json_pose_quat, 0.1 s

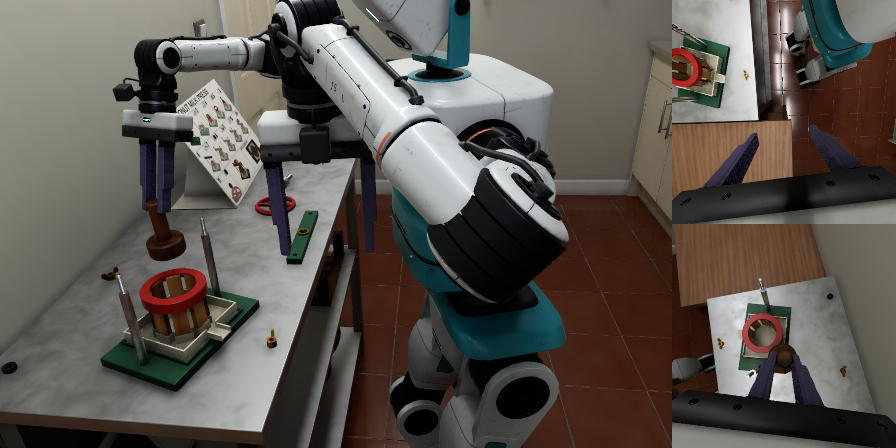R 573 -74 233, 17 26 -95, 80 -60 -2, 27. L 295 266 303, 0 0 -100, -98 18 0, 94. Base. Camera 343 866 641, -9 -88 -46, -99 14 -7
{"right": {"position": [0.573, -0.074, 0.233], "rotation": [0.080, -0.884, -0.440, -0.139], "gripper": 0.027}, "left": {"position": [0.295, 0.266, 0.303], "rotation": [0.000, -0.641, 0.768, 0.000], "gripper": 0.094}, "base": [0.000, 0.000, 0.000]}

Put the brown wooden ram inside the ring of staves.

{"right": {"position": [0.562, -0.028, 0.237], "rotation": [0.086, -0.873, -0.459, -0.145], "gripper": 0.017}}
